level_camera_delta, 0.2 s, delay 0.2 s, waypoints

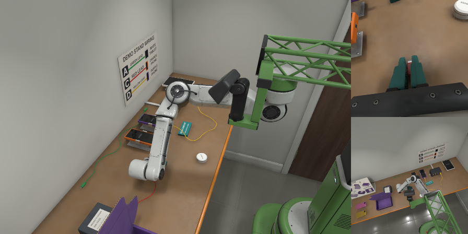R -67 900 805, 37 62 70, 89 -1 -46, 12. Base. Camera 1740, 0 61 79, 100 1 0

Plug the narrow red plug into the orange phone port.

R516447539500486500488 B500500500
